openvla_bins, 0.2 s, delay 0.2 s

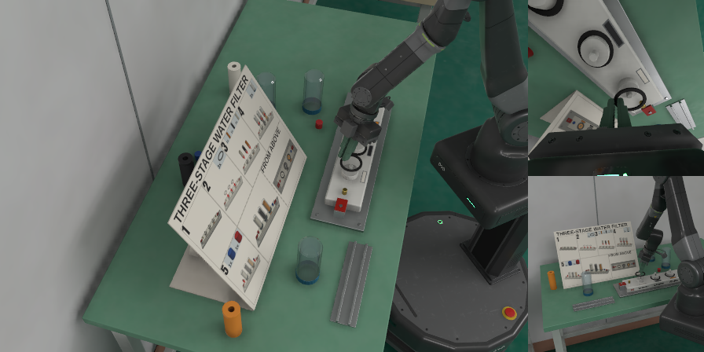R 210 -55 1496, -25 74 62, 64 61 -47, 5. Base. Camera 1248, -1 -61 -79

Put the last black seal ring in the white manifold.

129 134 134 130 124 133 0 128 128 128
